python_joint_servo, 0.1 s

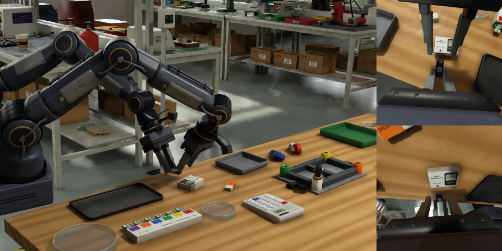R joints 15 47 -22 64 17 85 33, 498 -371 58, -19 46 -87, -92 -38 0, 41. L joints -40 74 13 62 -26 33 -7, 477 -318 35, 19 -46 -87, -93 -38 0, 19. Torso joints 459. Camera -381 -1655 661, 54 79 -29, 83 -56 2
right.servo_j([0.267, 0.822, -0.387, 1.116, 0.294, 1.492, 0.584])
right.gripper.move(0.041)
left.servo_j([-0.702, 1.292, 0.227, 1.079, -0.456, 0.582, -0.118])
left.gripper.move(0.019)
torso.move(0.459)

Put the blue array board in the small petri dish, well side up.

right.servo_j([0.248, 0.808, -0.387, 1.144, 0.290, 1.474, 0.596])
right.gripper.move(0.031)
left.servo_j([-0.703, 1.293, 0.227, 1.078, -0.457, 0.583, -0.117])
left.gripper.move(0.009)
